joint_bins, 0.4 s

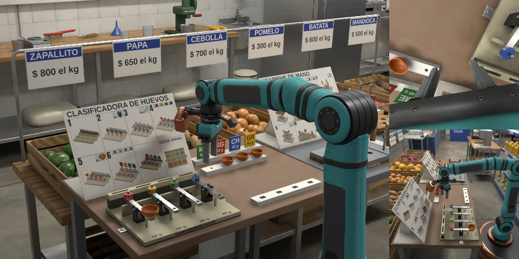R joints -8 -1 101 0 80 -33, 640 87 105, -1 1 -100, -66 75 1, 62. Camera -842 872 767, 85 -42 -32, -44 -90 0

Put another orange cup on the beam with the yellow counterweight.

154 146 113 128 125 73 144
